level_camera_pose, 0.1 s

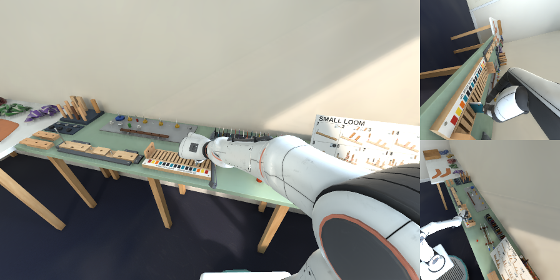R -69 547 569, 6 76 65, -96 -12 23, 0, tips 21 53 177, 23 81 179, 9 62 105, -14 57 94, -30 55 85. Camera 643, 0 62 78, 100 0 0
R483637392506576565404488523000t500500500i500500500m500500500r500500500l500500500

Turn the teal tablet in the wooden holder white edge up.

R483638392506576565404488523000t500499500i500499500
